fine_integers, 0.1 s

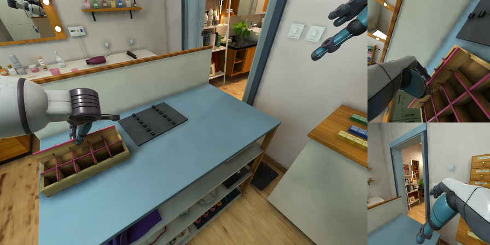R 680 -278 1328, 62 38 -69, 77 -48 42, 119, tips 21 -14 152, 30 130 154, 6 130 155. L 611 490 944, -26 37 -89, -76 -65 -5, 0, tips 22 -50 153, 30 -68 154, 6 -68 155. Base. Camera 223 11 1397, 77 10 -63, 13 -99 0
67963,-27835,132763,23779,15912,12273,11900,2131,-1358,15191,2993,12961,15360,575,13028,15451,61115,48965,94351,-25938,11709,5805,0,2183,-4959,15331,3045,-6833,15422,601,-6849,15455,0,0,0

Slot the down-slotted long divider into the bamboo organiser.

67963,-27843,132761,23779,15912,12275,11900,2124,-1353,15192,2996,12954,15362,572,13022,15453,61127,48880,94257,-25866,11661,5858,7,2454,-6868,14629,2941,-5797,15039,639,-6074,15077,-4,1,-1
